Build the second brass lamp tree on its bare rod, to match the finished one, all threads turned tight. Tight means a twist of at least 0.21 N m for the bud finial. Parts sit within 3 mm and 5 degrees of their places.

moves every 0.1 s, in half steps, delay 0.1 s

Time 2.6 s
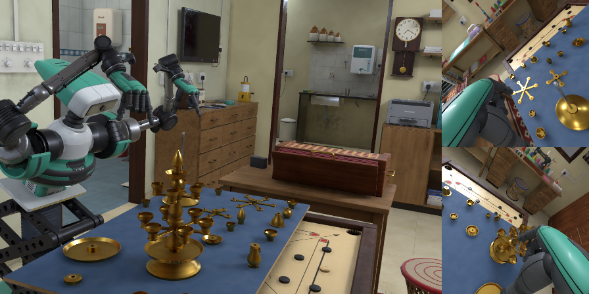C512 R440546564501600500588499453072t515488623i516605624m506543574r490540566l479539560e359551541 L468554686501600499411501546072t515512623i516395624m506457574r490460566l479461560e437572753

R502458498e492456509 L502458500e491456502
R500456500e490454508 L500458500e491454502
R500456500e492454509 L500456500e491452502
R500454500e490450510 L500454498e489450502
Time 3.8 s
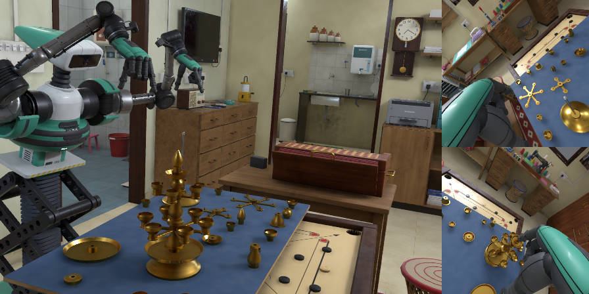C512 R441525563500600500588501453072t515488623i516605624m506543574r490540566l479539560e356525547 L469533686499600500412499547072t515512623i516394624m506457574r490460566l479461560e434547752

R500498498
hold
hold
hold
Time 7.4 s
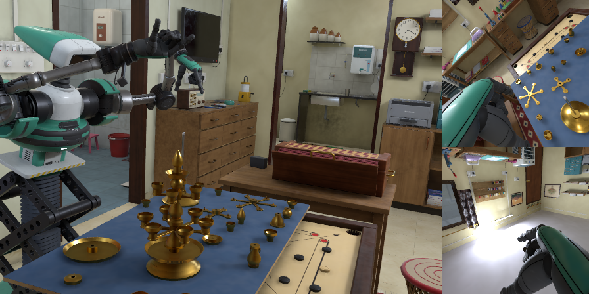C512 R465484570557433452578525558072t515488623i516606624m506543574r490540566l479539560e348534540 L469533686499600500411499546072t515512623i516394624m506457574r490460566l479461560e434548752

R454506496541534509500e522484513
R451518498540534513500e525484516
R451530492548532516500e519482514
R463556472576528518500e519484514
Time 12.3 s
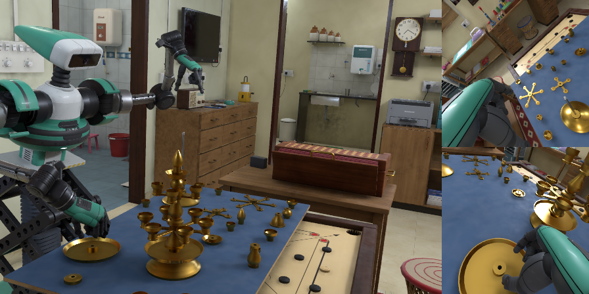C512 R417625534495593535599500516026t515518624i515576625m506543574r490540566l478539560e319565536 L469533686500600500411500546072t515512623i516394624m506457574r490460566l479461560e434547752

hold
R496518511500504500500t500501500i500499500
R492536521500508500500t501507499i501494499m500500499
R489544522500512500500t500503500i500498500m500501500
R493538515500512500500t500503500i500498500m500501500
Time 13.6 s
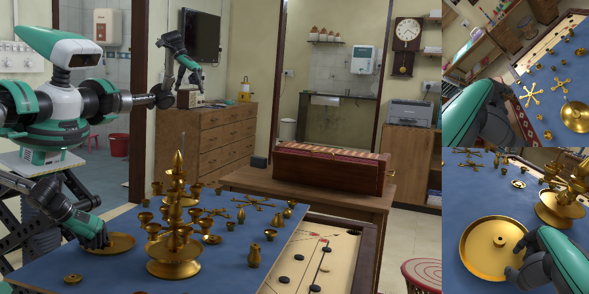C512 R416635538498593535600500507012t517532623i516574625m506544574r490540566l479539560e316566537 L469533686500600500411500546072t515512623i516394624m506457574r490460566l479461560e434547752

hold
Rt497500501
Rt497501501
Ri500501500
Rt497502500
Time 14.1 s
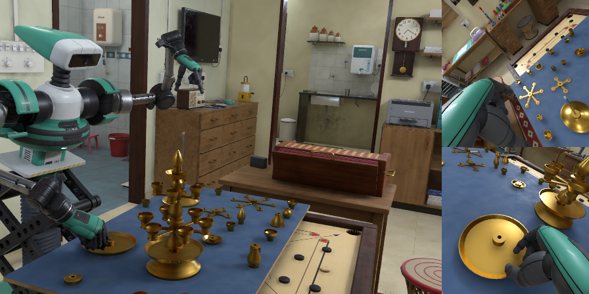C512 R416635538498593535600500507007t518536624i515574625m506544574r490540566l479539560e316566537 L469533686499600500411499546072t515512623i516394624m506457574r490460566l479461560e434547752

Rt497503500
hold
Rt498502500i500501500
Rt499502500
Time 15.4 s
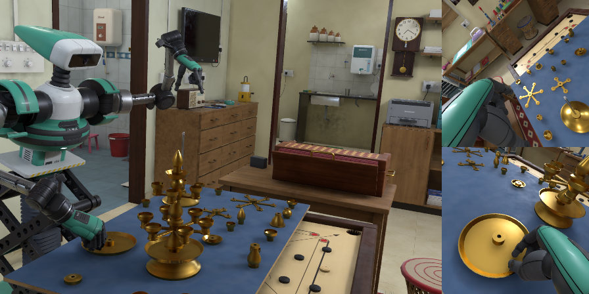C512 R416636538498594535600500507000t515542624i516566625m506543574r490540566l478539559e316566537 L469533686500600500411499546072t515512623i516394624m506457574r490460566l479461560e434547752

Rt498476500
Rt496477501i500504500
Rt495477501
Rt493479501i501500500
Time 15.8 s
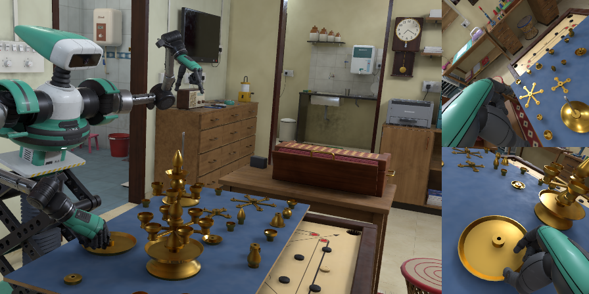C512 R417635538498593536600500507018t519526622i515576625m506543574r490540566l478539559e316566537 L469533686499600500411499546072t515512623i516394624m506457574r490460566l479461560e434547752

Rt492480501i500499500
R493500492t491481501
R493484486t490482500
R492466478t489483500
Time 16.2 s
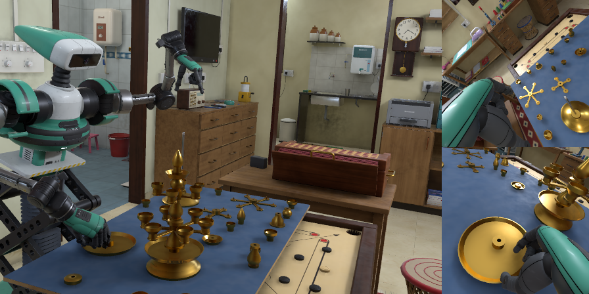C512 R417634539498593536600500507026t520519623i515576625m506543574r490540566l478539559e316566536 L469533686499600500411499546072t515512623i516394624m506457574r490460566l479461560e434547752

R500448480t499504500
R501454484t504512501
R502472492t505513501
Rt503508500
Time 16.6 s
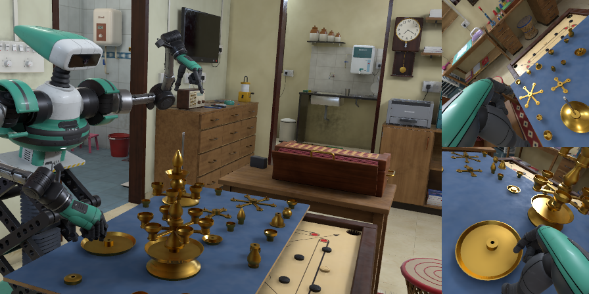C512 R416626534498594535600500507035t512509624i515576625m506543574r490540566l478539559e315564536 L469533685500600500411500546072t515512623i516394624m506457574r490460566l479461560e434547752

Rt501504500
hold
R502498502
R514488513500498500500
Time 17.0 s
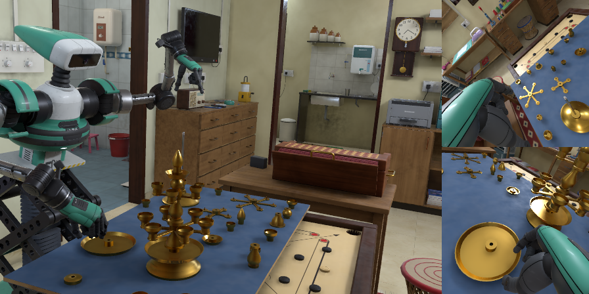C512 R416625534498594535600500507027t515517624i515576625m506543574r490540566l478539559e315564536 L469533685500600500411499546072t515512623i516394624m506457574r490460566l479461560e434547752

R529478529500494500500
R538478541500490500500
R539488547500488500500e535502497
R528506541500490500500
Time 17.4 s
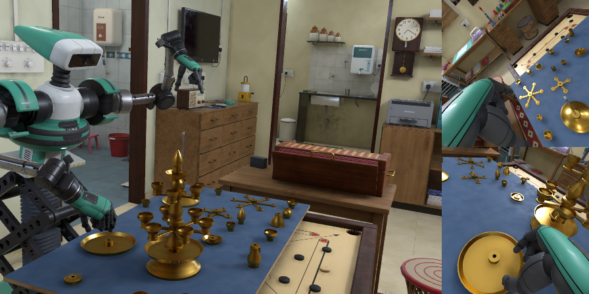C512 R422622540496593535599500512027t515517624i515576625m506543574r490540566l478539559e319565536 L469533686500600500411500546072t515512623i516394624m506457574r490460566l479461560e434547752

R516520530
R505520515
hold
hold
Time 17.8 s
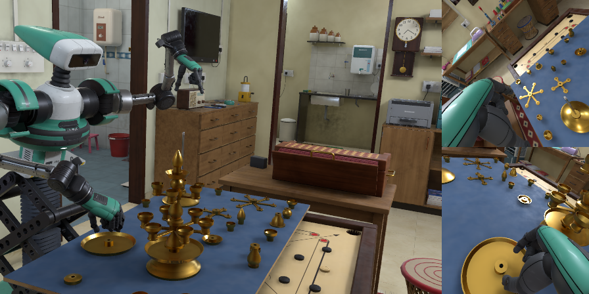C512 R425625545495593535599500515027t515517624i515576625m506543574r490540566l478539559e323566536 L469533686499600500411499546072t515512623i516394624m506457574r490460566l479461560e434547752

hold
R498520510500492500500t500504500i500496500
R498538518500486500500t501506499i501494499m500500499
R498544520500482500500t500501500i500498500m500500499
R501536515500482498500t500502500i500497500
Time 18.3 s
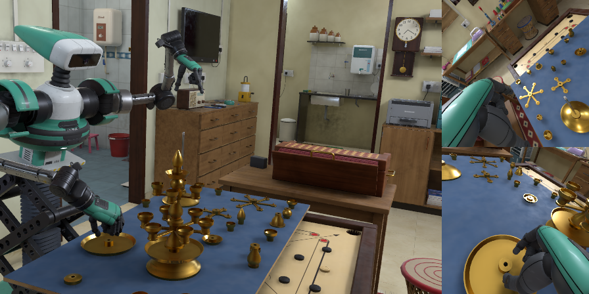C512 R425630548492593535598500521021t515521624i516572625m506543574r490540566l478539559e324567536 L469533686500600500411499546072t515512623i516394624m506457574r490460566l479461560e434547752

R500528510500486500500t501509499i501491499m500500498r500501498l500500499
R499522506t500504500i500496500m500500501r500500501l501500500
R500512502t500503500i500497500r500500501
Rt499502501i499503501
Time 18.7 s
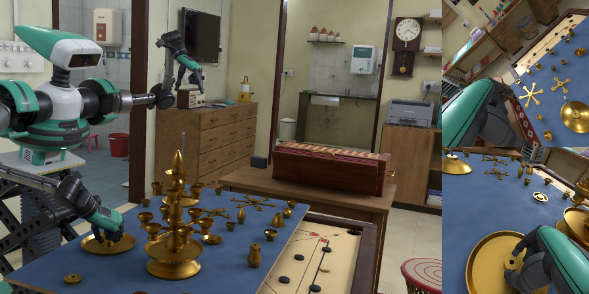C512 R424635549490593534596500529014t516526624i516568625m506543573r490540565l479539559e327571537 L469533686500600500411499546072t515512623i516394624m506457574r490460566l479461560e434547752

hold
R498500500t500504500
Rt500505500
Rt500505500
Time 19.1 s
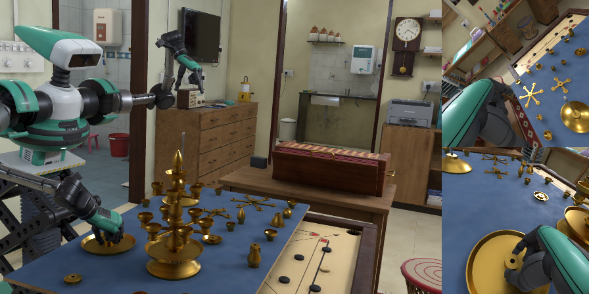C512 R424636549490593534596500529013t515529625i515570626m506543574r490540566l479539559e327571537 L469533686500600500411499546072t515512623i516394624m506457574r490460566l479461560e434547752

Rt500503499i500495499
Rt501513496i502485496m500500498r500500498l500500498
Rt502521492i503477493m500500497r500500497l500500497
Rt503525490i504476491m500500497
Rm500500497r500500497l501500497
Ri503477492m500500497r500500497
Rt502524491m500500497l501501498
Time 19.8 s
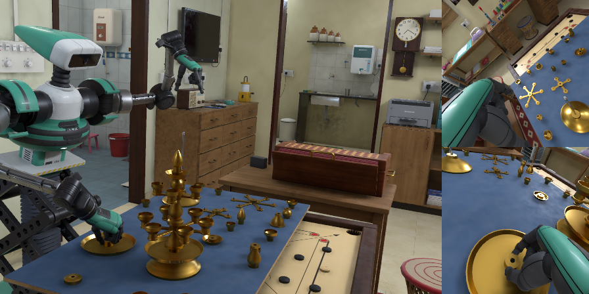C512 R424636549490593534596500529008t516531624i516566625m506543570r490540562l479539556e327571537 L469533685499600500411499546072t515512623i516394624m506457574r490460566l479461560e434547752

R501488504m500500497r500500497l500500498
R501474506
R501460515m500500497r500501497l500500498
R501448523500502498500
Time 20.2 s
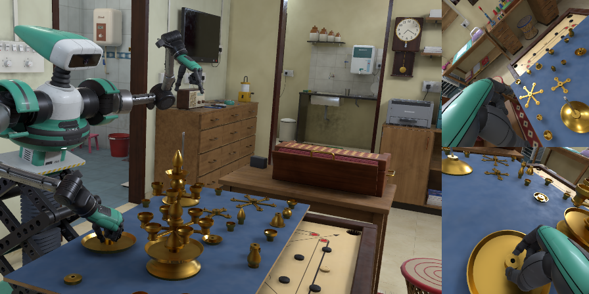C512 R424633550490593534596500529008t514531624i515566625m507543567r490540559l479539554e327570537 L469533685499600500411499546072t515512623i516394624m506457574r490460566l479461560e434547752

R500434539500506500500m500500497r500501498l500501498
R501422553500510500500
R502418570500514500500
R502416578500518500500m500501499r500501499l500501499e485468495
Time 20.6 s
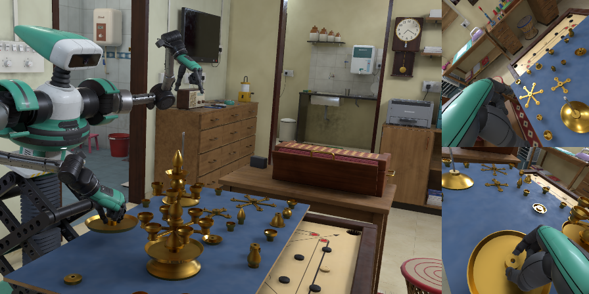C512 R425620559492593535597500524008t514531624i515566625m507543564r490541557l478540551e324566536 L469533685499600500411499546072t515512623i516394624m506457574r490460566l479461560e434547752

R502418586500520500500e489470496
R502418588500520500500e499474496
R501420590502520500500m500501499r499502499
R503424591502522500500
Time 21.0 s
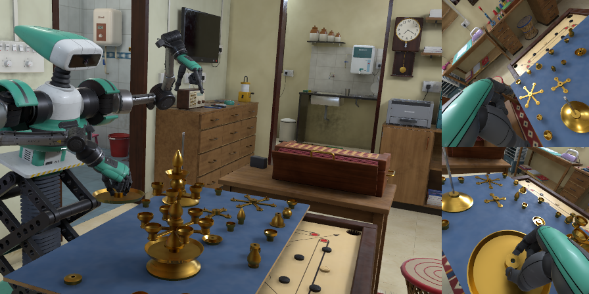C512 R426604576497594535599499510009t514531624i515566625m507544563r490542556l478541551e321561535 L469533686499600500411499546072t515512623i516394624m506457574r490460566l479461560e434547752

R505424591502520500500
R503426591500518500500
R503434584500512500500
R502444570500508500500
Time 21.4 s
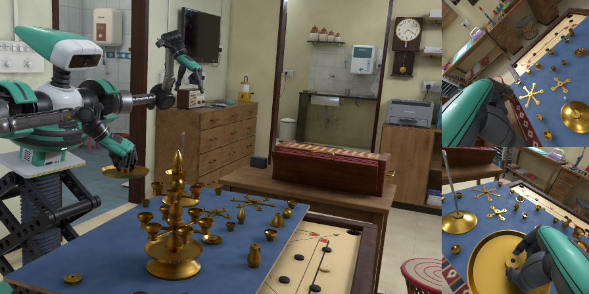C512 R427590594502594535600499497009t514531624i515566625m507545562r490543556l478541551e328558535 L469533686499600500411499546072t515512623i516394624m506457574r490460566l479461560e434548752

R502466541
R499484516
hold
hold
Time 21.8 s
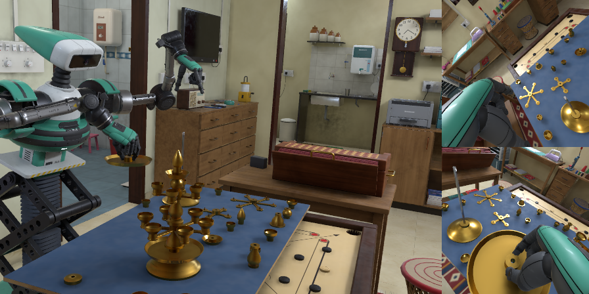C512 R427585602502594535600499494009t514531624i515566625m507545562r490543556l478541551e335556535 L469533686499600500411499546072t515512623i516394624m506457574r490460566l479461560e434548752

hold
B502501501
B507505504
B515509508
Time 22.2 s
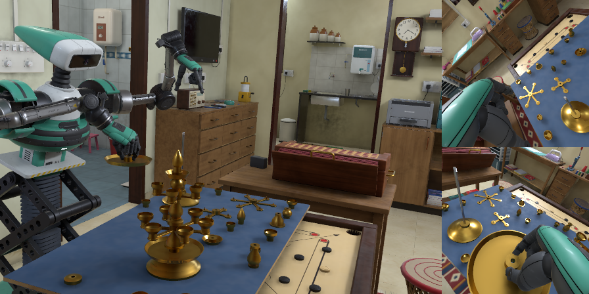C512 R428584602503593536600499495009t514531624i515566625m507545562r490543556l478541551e335556535 L469533686500600500411500546072t515512623i516394624m506457574r490460566l479461560e434548752

B523514512
B530518516
B534522518
B537524520
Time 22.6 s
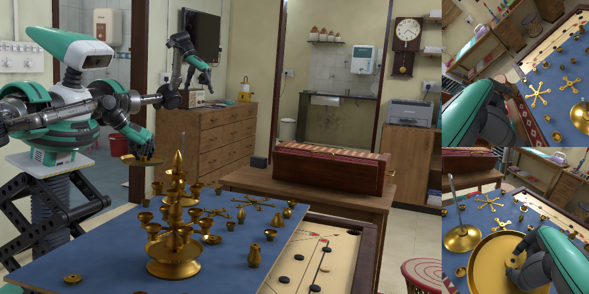C512 R442585606501593536600499498009t514531624i515566625m507545562r490543556l478541551e349556536 L480533691500600500410500543072t515512623i516394624m506457574r490460566l479461560e441548756

B537524520
B536523520
B533521518
B528518515
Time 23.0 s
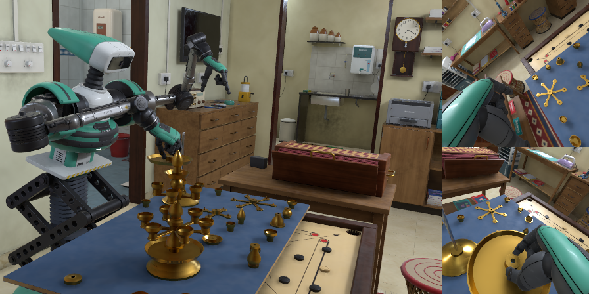C512 R463585614499593536600500504009t514531624i515566625m507545562r490543556l478541551e374556538 L496533701499600500407499538072t515512623i516394624m506457574r490460566l479461560e454548763

B521513511
B513508507
hold
hold
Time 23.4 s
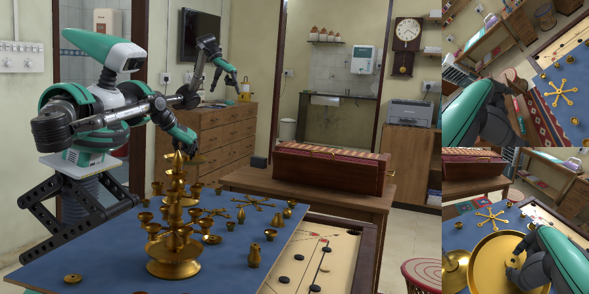C512 R473585619498593535600500507009t514531624i515566625m507545562r490543556l478541551e389556541 L505534707499600500406499535072t515512623i516394624m506457574r490460566l479461560e461548768

hold
hold
hold
hold
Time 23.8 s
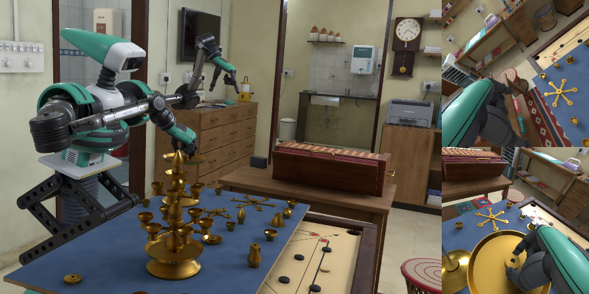C512 R473585618498593536600499507009t514531624i515566625m507545562r490543556l478541551e389556541 L504533707500600500406499535072t515512623i516394624m506457574r490460566l479461560e461548768

hold
hold
R507478504
R520458510500496500500
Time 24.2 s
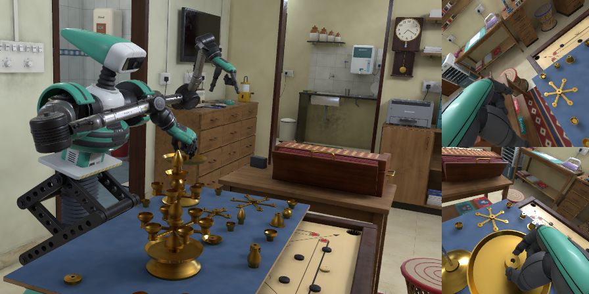C512 R473585618498593536600500507009t514531624i515566625m507545562r490543556l478541551e389556541 L504533707499600500406499535072t515512623i516394624m506457574r490460566l479461560e461548768

R529440516500484500500t505524491
R532436521500470500500
R529436527500462500500
R524440534500460500500
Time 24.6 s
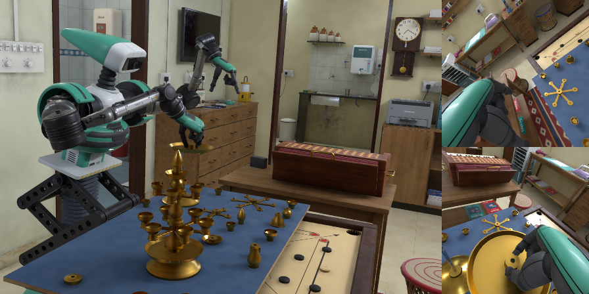C512 R478574622493593535598500521009t515531624i515566625m507545562r490543556l478541551e397554543 L504533707499600500406499535072t515512623i516394624m506457574r490460566l479461560e461548768

R513448546500460500500
R503458556500464498500
R490474555500476498500
R484490546500488500500e520490512
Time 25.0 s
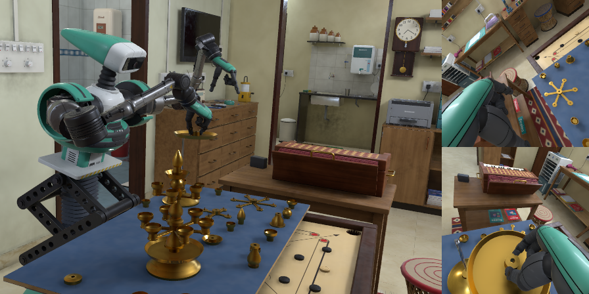C512 R480565631484594532589500546009t516531624i515566625m507545562r490543556l478541551e409552549 L504533707499600500406499535072t515512623i516394624m506457574r490460566l479461560e461548768

R486498526
R494496509
hold
R500496500
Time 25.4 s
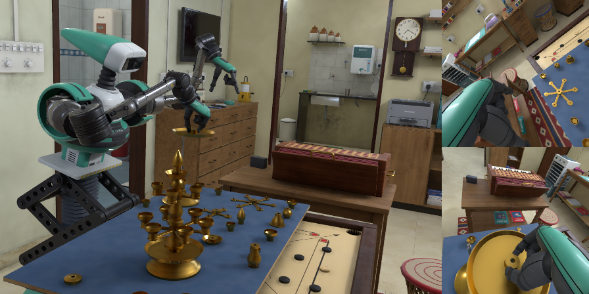C512 R478565636483593531588500548009t516531624i515566625m507545562r490543556l478541551e412551551 L504533707499600500406499535072t515512623i516394624m506457574r490460566l479461560e461548768

hold
R494496509
R487496522
R479496541
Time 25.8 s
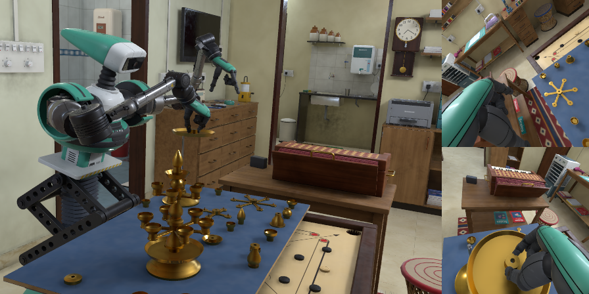C512 R478565637483593531588500548009t516531624i515566625m507545562r490543556l478541551e412551551 L504533707499600500406499535072t515512623i516394624m506457574r490460566l479461560e461548768

R474496554502498498500t502524491i504476491
R469496561
R469498561502500498500
R472498555502500498500
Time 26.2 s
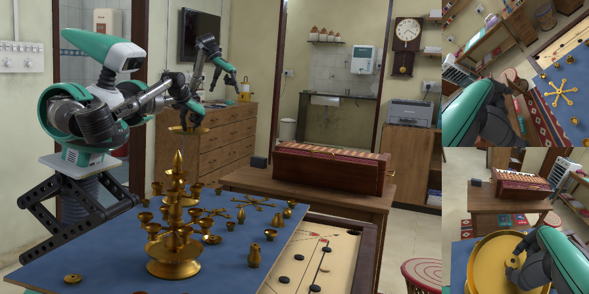C512 R473565648483593532587499549009t514531624i515566625m507545562r490543556l478541551e415550553 L504533707499600500406499535072t515512623i516394624m506457574r490460566l479461560e461548768

R476498544
R483500533
R487502524
R493500515
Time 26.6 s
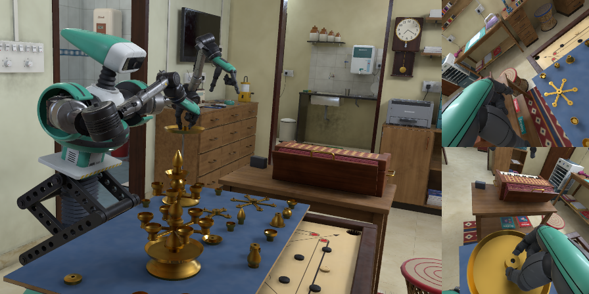C512 R469565657484593533587498549009t514531624i515566625m507545562r490543556l478541551e419549556 L504533707499600500406499535072t515512623i516394624m506457574r490460566l479461560e461548768

hold
R498496502
hold
hold
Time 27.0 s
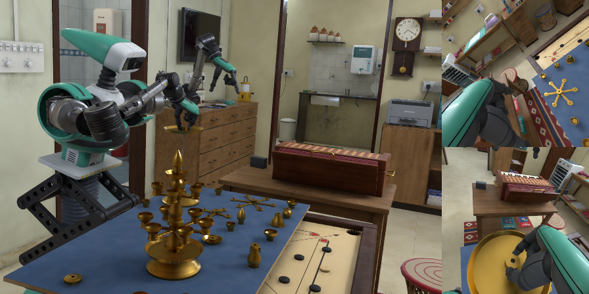C512 R468566658484593533587498549009t514531624i515566625m507545562r490543556l478541551e420549557 L504533707499600500406499535072t515512623i516394624m506457574r490460566l479461560e461548768

hold
R498498500
hold
R498502500
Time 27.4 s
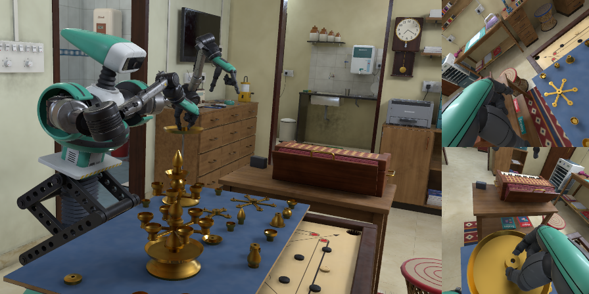C512 R468566658484593533587498549009t514531624i515566625m507545562r490543556l478541551e420549557 L504533707499600500406499535072t515512623i516394624m506457574r490460566l479461560e461548768

R498504500e497498497
R498506500e497498497
R500504500e497502495
R500502500e498502498
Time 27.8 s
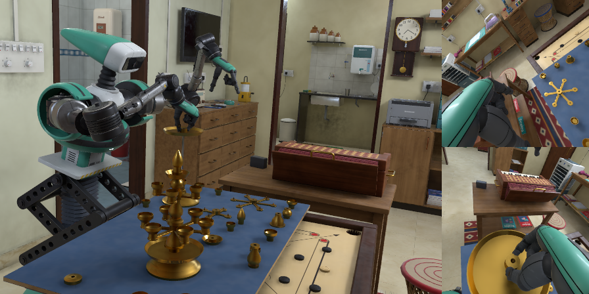C512 R468567658484593533587498549009t514531624i515566625m507545562r490543556l478541551e419549557 L504533707499600500406499535072t515512623i516394624m506457574r490460566l479461560e461547768

Re498500498
hold
hold
hold
